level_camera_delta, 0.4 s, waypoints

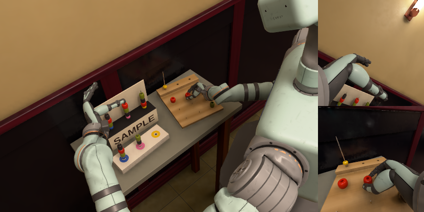R 22 933 937, -75 65 10, 14 0 99, 9, tips 13 24 104, 13 54 105, 5 37 60. L -210 560 595, 54 4 84, 82 19 -54, 81, tips 13 10 103, 18 -89 104, 3 -89 105. Camera 962, -9 72 69, 99 12 0

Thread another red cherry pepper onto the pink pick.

R483454478500496500491t501513496i502488496m500500497 L500500500
